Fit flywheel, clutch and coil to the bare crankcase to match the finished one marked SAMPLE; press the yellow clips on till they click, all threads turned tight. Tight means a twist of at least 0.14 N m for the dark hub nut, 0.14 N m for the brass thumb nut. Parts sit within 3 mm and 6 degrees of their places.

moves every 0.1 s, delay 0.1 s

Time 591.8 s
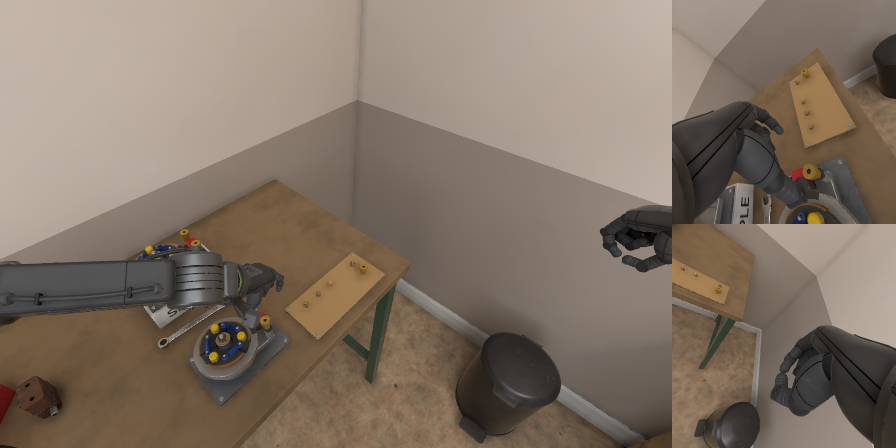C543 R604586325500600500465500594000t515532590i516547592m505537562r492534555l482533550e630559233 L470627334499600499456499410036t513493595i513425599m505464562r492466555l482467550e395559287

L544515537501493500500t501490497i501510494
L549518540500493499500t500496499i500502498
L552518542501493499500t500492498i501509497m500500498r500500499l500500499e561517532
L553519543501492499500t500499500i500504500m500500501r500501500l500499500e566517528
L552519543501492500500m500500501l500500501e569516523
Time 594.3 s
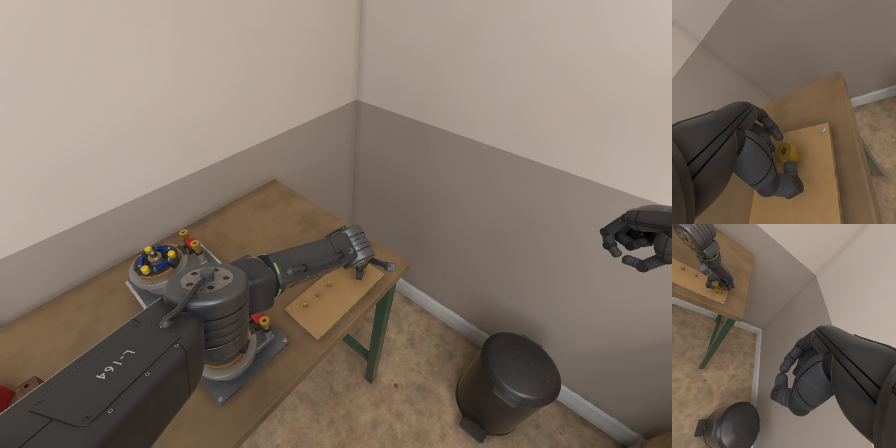C543 R604586325500600500465500594000t515532590i516547592m505537562r492534555l482533550e629559233 L516653375500600500478500402018t514482590i514439592m505463562r492466556l483467550e461583301

hold
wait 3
L499498498
hold
hold
hold
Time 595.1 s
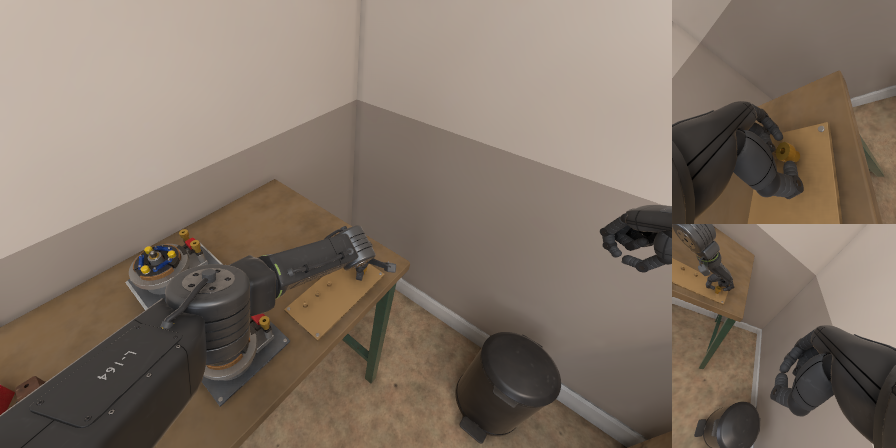C543 R604586325500600500465500594000t515532590i516547592m505537562r492534555l482533550e629559233 L516653375500600500478500402018t514482590i514439592m505463562r492466556l483467550e461583301

Lt500497500i500503500
Lt501495500i501505500
L498499498
Li501505500
Li500505500
Lt500499500i500505500
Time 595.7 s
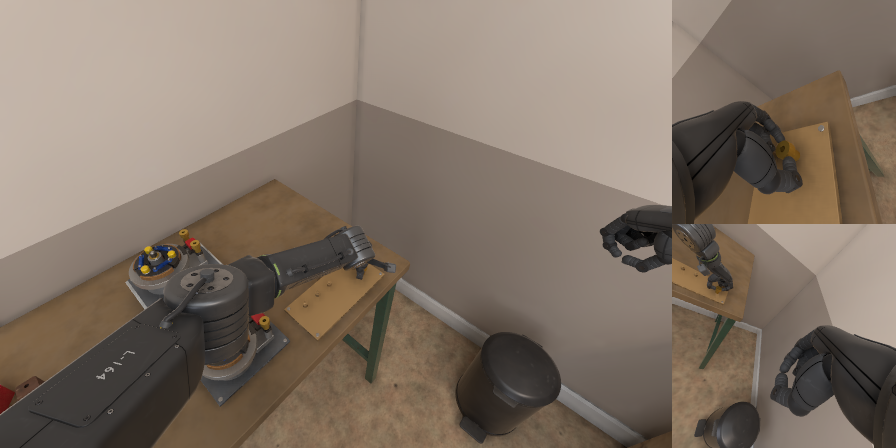C543 R604586325500600500465500594000t515532590i516547592m505537562r492534555l482533550e629559233 L516653374500600500478500402010t514477590i515446592m505463562r492466556l483467550e461583301

Lt500498500i500505500
Lt500500499i500501499
Lt500497498i500503498m500500499r500500499l500500499
Lt500496498i501504497m500500497r500500497l500500498
Li501504498
